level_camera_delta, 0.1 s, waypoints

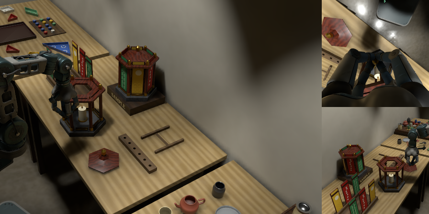R -354 1065 1328, 1 100 0, -45 0 89, 10, tips 0 -14 155, 14 0 157, 0 14 157, -14 0 157. Base. Camera 1269, 5 60 80, 100 -8 0

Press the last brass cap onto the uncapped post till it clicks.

R525458521500500500490t500524483i461500469m500460468r539500469 B500500500
